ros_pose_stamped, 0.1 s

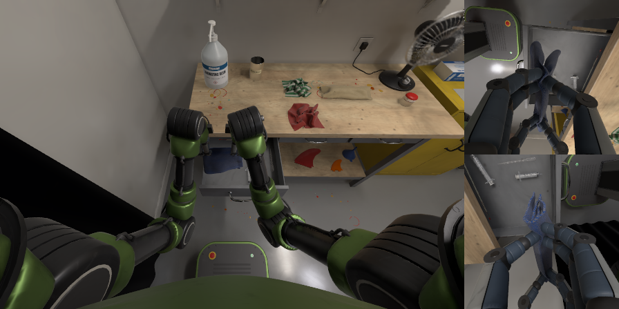R 470 -13 1080, 0 9 -100, -100 1 0, 0, tips 0 -10 144, 12 7 145, -12 5 147. L 470 96 1080, 0 -8 -100, 100 -1 0, 0, tips 0 10 145, 12 -8 145, -12 -7 146. Base. Head 0 58. Camera 103 0 1635, 53 0 -85, 0 -100 0
right_pose: {position: {x: 0.4704, y: -0.0134, z: 1.0802}, orientation: {x: -0.701, y: 0.712, z: 0.029, w: 0.032}}
right_gripper: {position: 0.0000}
right_thumb: {thumb_x: 0.0000, thumb_y: -0.0104, thumb_z: 0.1438}
right_index: {index_x: 0.0115, index_y: 0.0071, index_z: 0.1455}
right_middle: {middle_x: -0.0115, middle_y: 0.0055, middle_z: 0.1465}
left_pose: {position: {x: 0.4699, y: 0.0958, z: 1.0805}, orientation: {x: 0.710, y: 0.703, z: -0.027, w: 0.028}}
left_gripper: {position: 0.0000}
left_thumb: {thumb_x: 0.0000, thumb_y: 0.0096, thumb_z: 0.1446}
left_index: {index_x: 0.0115, index_y: -0.0076, index_z: 0.1449}
left_middle: {middle_x: -0.0115, middle_y: -0.0074, middle_z: 0.1465}
base: {forward: 0.0000, left: 0.0000, turn_left: 0.000}
head: {pan: 0.001, tilt: 1.013}

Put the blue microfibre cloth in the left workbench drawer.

right_pose: {position: {x: 0.4451, y: -0.0142, z: 1.0737}, orientation: {x: -0.701, y: 0.712, z: 0.036, w: 0.026}}
right_thumb: {thumb_x: 0.0000, thumb_y: 0.0183, thumb_z: 0.1259}
right_index: {index_x: 0.0115, index_y: -0.0150, index_z: 0.1334}
right_middle: {middle_x: -0.0115, middle_y: -0.0203, middle_z: 0.1314}
left_pose: {position: {x: 0.4447, y: 0.0961, z: 1.0739}, orientation: {x: 0.710, y: 0.703, z: -0.034, w: 0.022}}
left_thumb: {thumb_x: 0.0000, thumb_y: -0.0207, thumb_z: 0.1247}
left_index: {index_x: 0.0115, index_y: 0.0147, index_z: 0.1329}
left_middle: {middle_x: -0.0115, middle_y: 0.0173, middle_z: 0.1323}
